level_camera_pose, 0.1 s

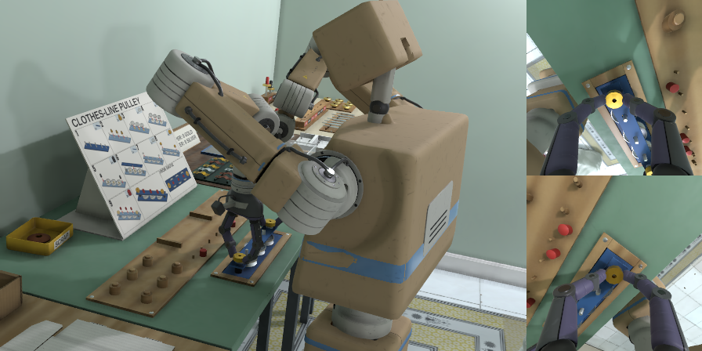R 72 590 1403, -1 100 0, 96 1 28, 20, tips 0 -19 145, 0 18 146. L 5 589 1201, 0 100 0, -76 0 65, 20, tips 0 19 145, 0 -18 146. Base. Camera 635, 3 32 95, 100 -9 0
R518647601499600500596501528020t500500500i500500500 L501647550500600500424500565020t500500500i500500500 B500500500

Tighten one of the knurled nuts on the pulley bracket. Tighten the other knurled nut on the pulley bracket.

R518647601500600500598500480005t500515494i500479492 L501647550500600500463500593005t500486495i500521491
